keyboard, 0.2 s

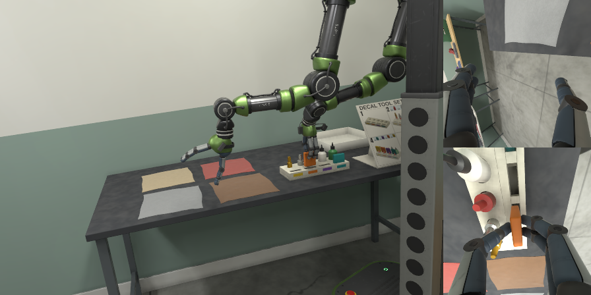R 338 438 1406, 0 100 -2, 23 -2 -97, 10, tips 0 -15 144, 12 12 146, -12 12 146. L -119 361 1132, -71 70 -5, 70 71 6, 126, tips 0 75 145, 12 -74 147, -12 -74 147. Base. Camera 1331, -3 25 97, 99 12 0

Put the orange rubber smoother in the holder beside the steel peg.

R> f3 k1 x10
